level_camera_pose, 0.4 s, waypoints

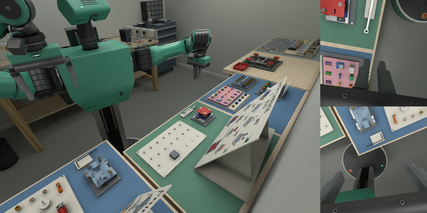R -328 215 419, 0 100 0, -85 0 -52, 110. L 184 385 809, 0 100 0, -70 0 71, 15. Camera 556, -3 58 82, 100 5 0
R418554355500600500415500448110 L546596452500600500430500571015

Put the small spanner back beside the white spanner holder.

done
